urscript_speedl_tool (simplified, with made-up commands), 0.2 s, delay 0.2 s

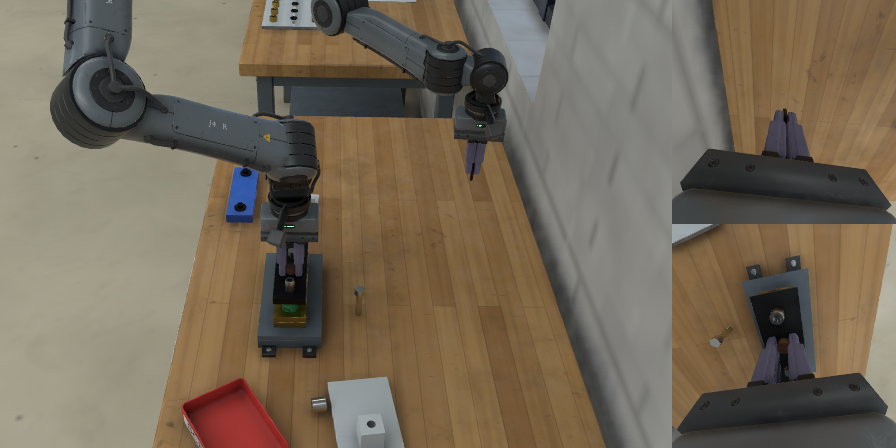R -60 849 963, 0 100 0, -100 0 -1, 17. L 295 821 1247, 0 100 0, -99 0 10, 5. Base. Camera 963, 1 62 79, 100 -2 0

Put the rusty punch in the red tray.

right: speedl(in_tool([0.006, 0.000, -0.154, 0.00, 0.00, 0.00]), a=5)
right: rq_move(255)
left: speedl(in_tool([0.000, 0.000, 0.000, 0.00, 0.00, 0.00]), a=5)
left: rq_move(255)
set_base([0.000, 0.000, 0.00])
